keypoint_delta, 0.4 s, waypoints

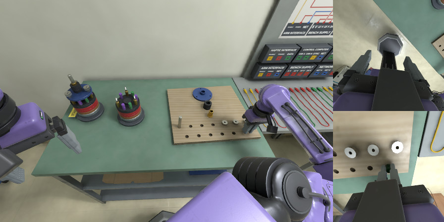R 369 552 372, 0 100 0, 99 0 16, 13. L -239 285 120, 0 100 0, 82 0 57, 94. Base. Head -34 49. Camera 591, 0 75 66, 100 0 0

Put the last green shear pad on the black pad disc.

R500494500506500500494500498 L500500500 B500500500
